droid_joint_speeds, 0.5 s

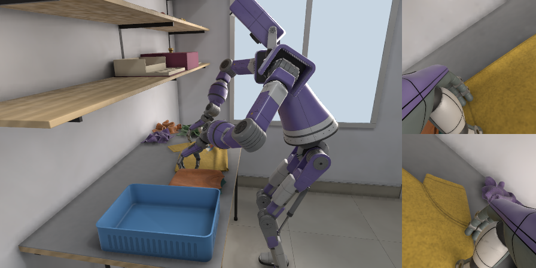R joints -66 136 37 104 9 -38 115, 495 -221 17, 3 0 -100, 100 9 3, 44, tips 15 17 125, 21 76 126, 4 76 126, -12 76 122. L joints 57 47 -70 112 10 -68 76, 460 163 16, 2 0 -100, -100 -9 -2, 44, tips 14 -17 124, 21 -76 125, 4 -76 125, -13 -77 121. Torso joints 453. Base. Camera 227 1278 569, 15 -94 -32, -99 -14 -3

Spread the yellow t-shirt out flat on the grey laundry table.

[0.00, 0.00, 0.00, 0.00, -0.01, 0.00, 0.00, 0.92, 0.004, 0.055, -0.013, -0.002, -0.034, -0.006, 0.000, -0.018, -0.004, 0.000, -0.016, 0.000, 0.00, 0.00, 0.00, 0.00, 0.00, 0.00, 0.00, 0.98, 0.006, -0.070, -0.020, -0.002, 0.037, -0.008, 0.000, 0.021, -0.006, 0.000, 0.012, 0.000, 0.000, 0.000, 0.000, 0.000]
